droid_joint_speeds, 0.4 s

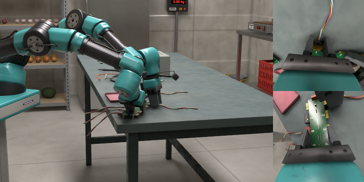R joints -3 68 47 33 74 82, 789 -73 28, -11 78 -62, 99 5 -10, 51. L joints -17 69 56 -29 53 -144, 838 35 20, 21 1 -98, 5 -100 0, 29. Camera 1399 -1726 487, -34 92 -22, 94 35 1

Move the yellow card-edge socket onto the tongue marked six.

[0.00, 0.00, 0.00, 0.00, 0.00, 0.00, 0.60, 0.00, 0.03, -0.08, 0.03, 0.04, -0.07, 0.80]
